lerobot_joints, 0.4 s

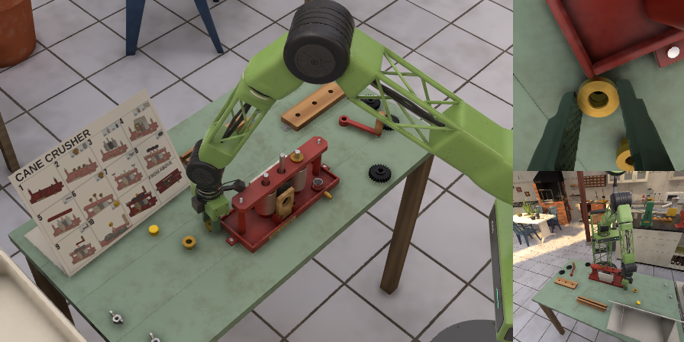R joints 3 53 102 0 25 133, 877 -41 17, 0 0 -100, -70 72 0, 32. Torso joints 716. Base. Camera 585 1069 1499, 10 -66 -74, -99 -16 1
{"j1.pos": 2.9, "j2.pos": 53.0, "j3.pos": 101.7, "j4.pos": -0.2, "j5.pos": 25.1, "j6.pos": 133.2, "grip.pos": 31, "t1.pos": 716.1, "forward.pos": 0.0, "left.pos": 0.0, "turn_left.pos": 0.0}

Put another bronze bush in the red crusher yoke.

{"j1.pos": 2.9, "j2.pos": 52.2, "j3.pos": 101.8, "j4.pos": -0.2, "j5.pos": 25.8, "j6.pos": 133.2, "grip.pos": 21, "t1.pos": 716.3, "forward.pos": -0.1, "left.pos": 0.0, "turn_left.pos": 0.0}
